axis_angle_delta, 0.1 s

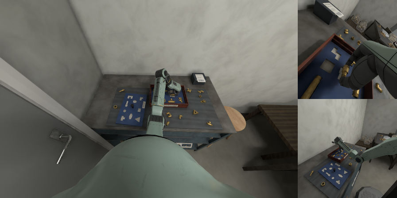R 675 -235 863, 0 -2 -100, -7 -100 2, 23, tips 19 27 149, 20 83 150, 8 54 76, -13 51 68. Base. Camera 105 -2 1544, 60 -2 -80, -3 -100 0

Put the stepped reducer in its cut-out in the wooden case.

position: 0.0 -0.1 -0.2; rotation: 0.21 -0.83 0.52 0.4; gripper: 0.8; thumb: 0.1 1.6 -0.3; index: 0.2 -1.5 -0.3; middle: 0.0 -0.1 0.1; ring: 0.0 0.0 0.0
base: 0.0 0.0 0.0
